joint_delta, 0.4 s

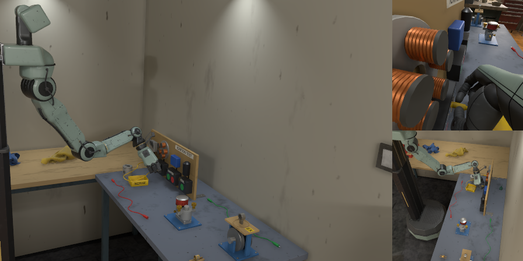R joints -19 29 73 -36 -92 123, 733 85 54, 48 9 -87, -11 -98 -17, 1, tips 18 41 128, 25 69 132, 8 54 76, -13 52 68. Torso joints 655. Base. Camera -208 -1762 830, 52 82 -24, 85 -52 7

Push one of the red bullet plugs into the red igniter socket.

R500499502500500499511t504493500i499509498m500498511r500498508 B500500500
